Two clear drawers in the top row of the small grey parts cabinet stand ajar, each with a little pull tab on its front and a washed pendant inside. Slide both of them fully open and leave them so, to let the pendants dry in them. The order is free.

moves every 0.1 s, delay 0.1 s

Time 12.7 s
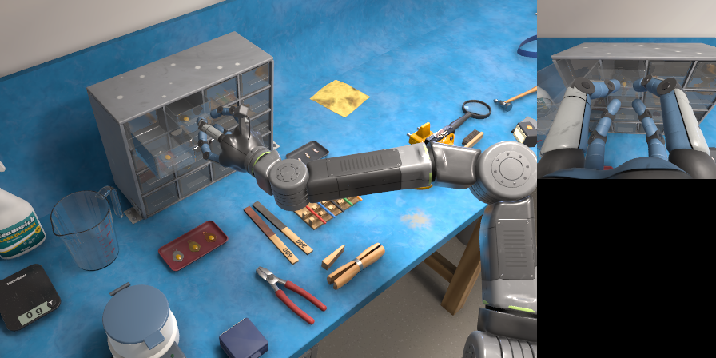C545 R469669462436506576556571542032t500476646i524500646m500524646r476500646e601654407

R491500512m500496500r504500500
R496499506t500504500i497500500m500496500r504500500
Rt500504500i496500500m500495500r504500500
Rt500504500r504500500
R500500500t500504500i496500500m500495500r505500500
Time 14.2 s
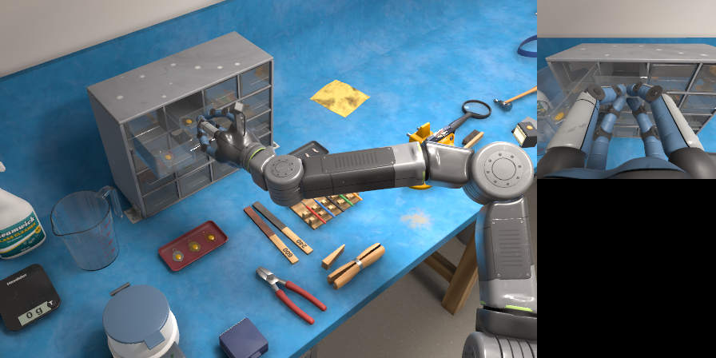C545 R468669463435505576556571543006t500489647i511500647m499511647r488501647e599655408

R519500476t500520488i473500481m501471481r528499482
R519500476t500519488m501472481r526499482
R518500477t500517489i478501485m501475483r523499484
R515500481t500513492i483501490m501480488r518499489
R512500484
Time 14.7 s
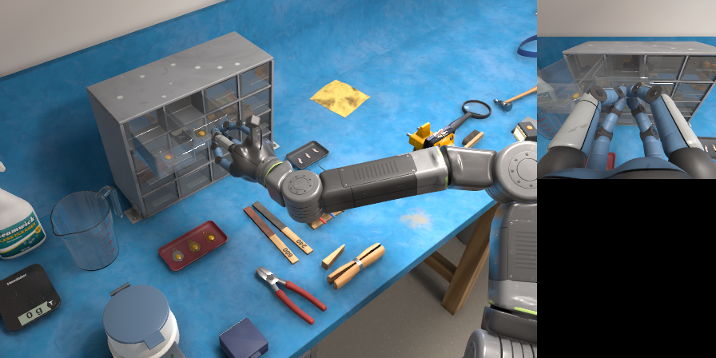C545 R476669452435505576556571543002t500491646i509500645m499509646r491501646e606652404

R509500489
R506500493
hold
Rt500516491i481502488m501477485r521498487
Rt500518489i478502485m501474482r524498484
Rt500519488i476502483m501472480r526498482
hold
Rt500512493i485501491m501482489r517499490
R501500498t500502499i497500499m500497499r503500499
R502500497t500499500i501500500m500501500r499500500
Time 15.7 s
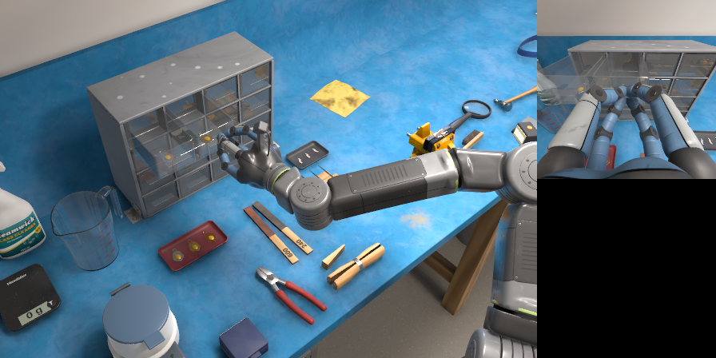C545 R479669449435506576556571542002t500491647i509499646m499509647r490501646e610650402

R506500492t500499500i502500500m500501500r499500500
R511499486t500499499i502500499m500501499r499500499e511499497
R516497479t500498499i502500499m500502499r498500499
R520494475t500493500i507500500m500507500r493500500
R523488470t500488500i513501501m501512500r487500500
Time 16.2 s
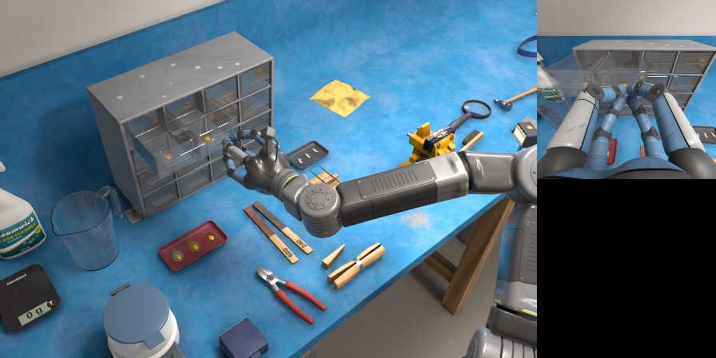C545 R483669443435506576556571542008t500488646i512499646m499512646r487501646e613650401

R525484469t500484500i517501501m501517500r483499500
R522482472t500482500i519501500m501519500r481499500
R518482477t500482500i519500500m500519500r481499500
R512484483t500482500i519500500m500519500r481500500
R508488489t500482500i519500500m500519500r481500500
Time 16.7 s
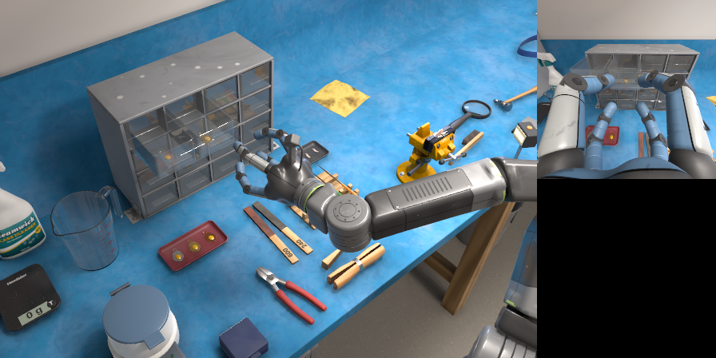C545 R492662432435506576556571542052t500465647i533500646m500533646r466500646e623646394

R504494495t500482500i519500500m500519500r481500500
Rt500483500i520500500m500519500r481500500
Rt500483500i519500500m500519500r481500500
Rt500483500i519500500m500519500r481500500
Rt500481500i519500500m500519500r481500500
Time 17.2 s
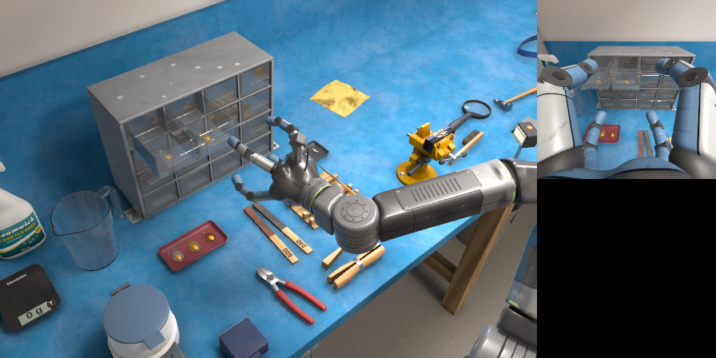C545 R494659429435506576556571542113t500435647i565500647m500564647r435500647e625645392

Rt500483500i518500500m500519500r482500500
Rt500491500
Rt500493499
Rt500498500
hold
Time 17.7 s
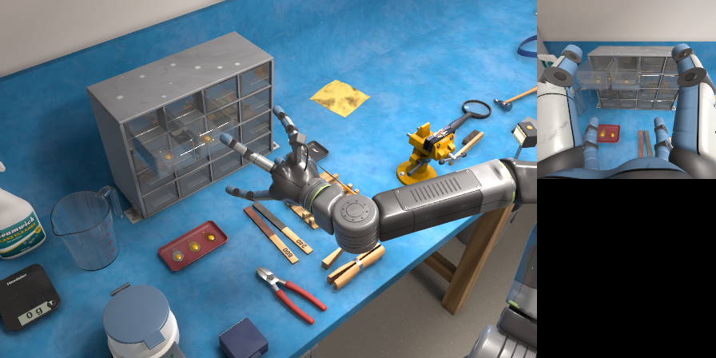C545 R494659429435506576556571542150t500414647i586500647m500586647r414500647e625646392

hold
hold
hold
hold
hold
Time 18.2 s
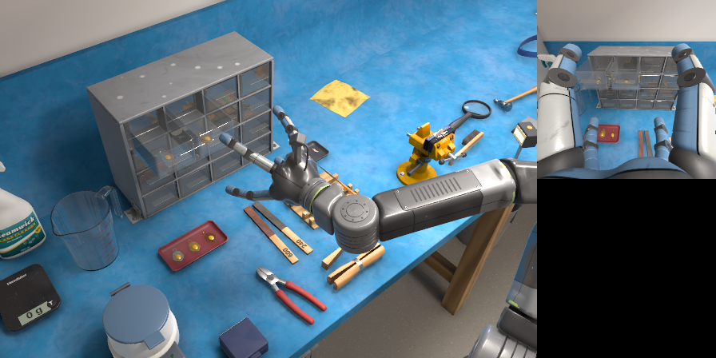C545 R494659429435506576556571542150t500414647i586500647m500586647r414500647e625646392

hold
hold
hold
hold
hold
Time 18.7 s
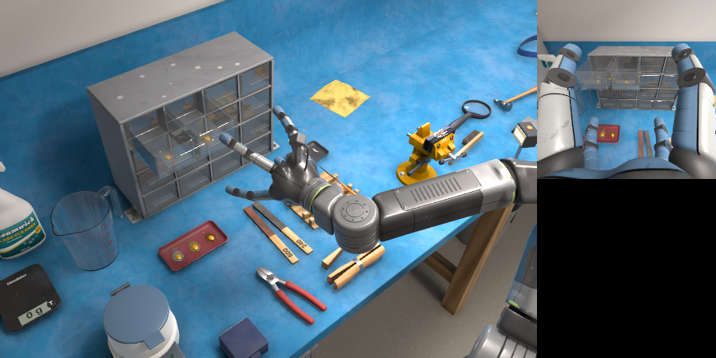C545 R494659429435506576556571542150t500414647i586500647m500586647r414500647e625646392

done
